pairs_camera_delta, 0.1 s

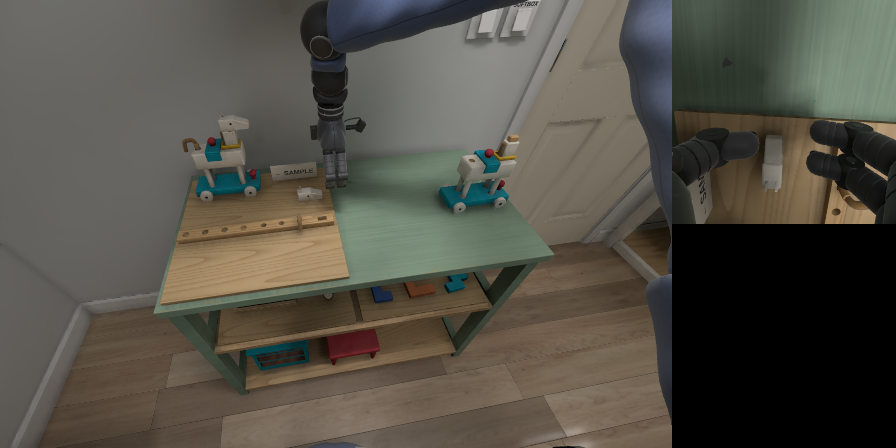R -10 -130 805, 1 69 73, 17 72 -68, 42, tips 0 -33 158, 15 31 160, -15 31 160. Camera 590, 0 -68 -73

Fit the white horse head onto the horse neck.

position x=-47 y=+9 z=+8 rotation rx=+0.2 ry=-0.2 rz=+0.1 thumb thumb_x=+0 thumb_y=+0 thumb_z=+0 index index_x=+0 index_y=+0 index_z=+0 middle middle_x=+0 middle_y=+0 middle_z=+0
